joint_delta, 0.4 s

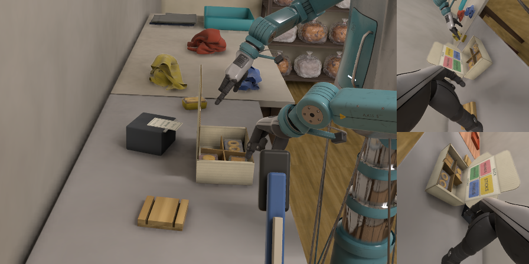R joints 36 58 -61 120 33 -52 -1, 424 -223 125, 28 -27 -92, 54 84 -8, 68, tips 15 -10 124, 15 103 125, 6 44 74. L joints 0 69 -22 120 74 -35 -48, 389 279 152, 35 2 -93, -34 93 -11, 59, tips 13 7 124, 21 -88 126, 6 -45 62. Torso joints 389. Base. Camera 529 1217 641, -1 -91 -41, -100 -1 5

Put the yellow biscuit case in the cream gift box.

R482577549412546587527501t500500500i500501500m500500500 L501500500500500499501501t500500500i500500500m500501501 B500500500
